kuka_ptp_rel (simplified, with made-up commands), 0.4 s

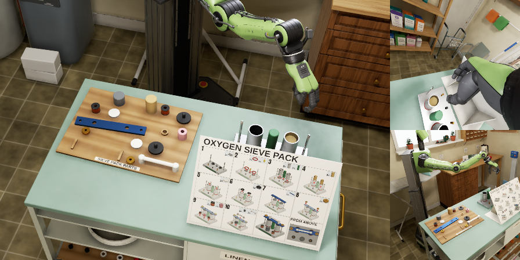R joints 72 9 47 -82 7, 767 -259 305, 2 2 -100, 97 -24 1, 47, tips 15 16 124, 24 78 125, 6 78 125, -10 41 66. Torso joints 757. Base. Camera 1318 -1286 1500, -44 45 -78, 68 73 4

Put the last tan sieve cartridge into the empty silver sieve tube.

PTP_REL {A1 -0.13, A2 0.08, A3 0.33, A4 -0.19, A5 -0.04}
GRIP(46.7)
SET_base({forward 0.0, left 0.0, turn_left -7.41})
